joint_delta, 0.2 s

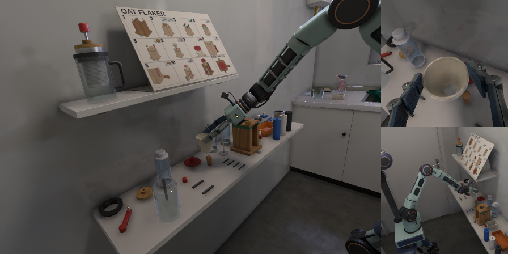R joints -36 41 -34 105 113 44 59, 676 235 167, 59 55 -59, 68 -74 0, 80. Torso joints 355. Base. Camera 136 790 480, 71 -62 -33, -68 -73 -11

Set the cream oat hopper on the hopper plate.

R484423478593523471475496 B500500500
